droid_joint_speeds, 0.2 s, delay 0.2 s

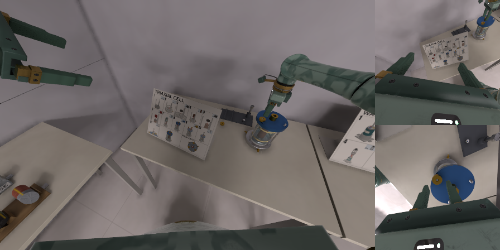R joints 94 47 -101 61 126 -99 169, 551 -411 1111, 0 0 -100, 82 -57 0, 42. L joints 78 71 -31 134 -117 93 -25, 396 231 1412, 69 -45 -57, -71 -59 -40, 110. Torso joints 475. Base. Camera 108 -3 1512, 68 -3 -73, -4 -100 0

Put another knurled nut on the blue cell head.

[0.03, 0.01, 0.00, 0.01, 0.02, -0.04, 0.02, 0.62, 0.00, 0.00, 0.00, 0.00, 0.00, 0.00, 0.00, 0.00, 0.000, 0.000, 0.000, 0.00]
